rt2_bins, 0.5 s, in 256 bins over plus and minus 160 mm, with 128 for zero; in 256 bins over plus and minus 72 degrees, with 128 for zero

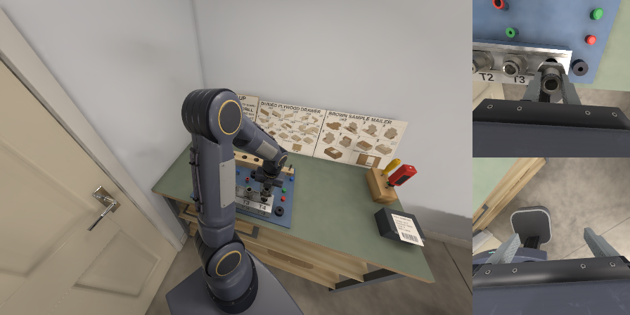R 391 -279 1197, 0 0 -100, 0 -100 0, 110. L 364 305 995, 0 0 -100, 57 -82 0, 32. Base. Head 54 45. Camera 21 66 1597, 42 57 -71, 80 -59 0

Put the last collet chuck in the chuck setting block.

0 128 128 128 128 128 128 0 128 128 107 128 128 128 255 128 128 128 128 128
